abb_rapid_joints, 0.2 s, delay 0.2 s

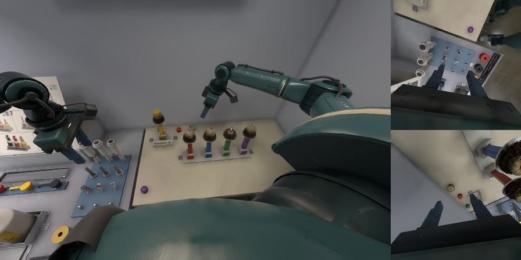R joints 61 63 -65 87 83 -71 -20, 527 -357 185, 24 21 -95, -66 75 0, 65. L joints 103 30 -108 93 -79 78 -49, 486 119 259, 0 0 -100, -94 34 0, 54. Torso joints 493. Base. Head -31 47. Camera 97 -41 621, 58 -35 -73, -52 -85 0
T_ROB_R: MoveAbsJ [60.6,62.6,-64.8,87.4,83.5,-70.7,-20.2], vmax, fine, tool0;
T_ROB_R: g_MoveTo 64.7;
T_ROB_L: MoveAbsJ [103.2,29.6,-108.2,93.2,-79.2,77.9,-49.4], vmax, fine, tool0;
T_ROB_L: g_MoveTo 53.8;
Set_torso [493.3];
Set_base [0.0,0.0,0.0];
Set_head [-31.4,47.1];

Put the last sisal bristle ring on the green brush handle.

T_ROB_R: MoveAbsJ [60.9,48.5,-69.9,74.0,70.1,-68.1,10.1], vmax, fine, tool0;
T_ROB_L: MoveAbsJ [103.1,29.6,-108.2,93.2,-79.3,77.8,-49.4], vmax, fine, tool0;
Set_torso [494.5];
Set_base [0.1,-0.1,0.0];
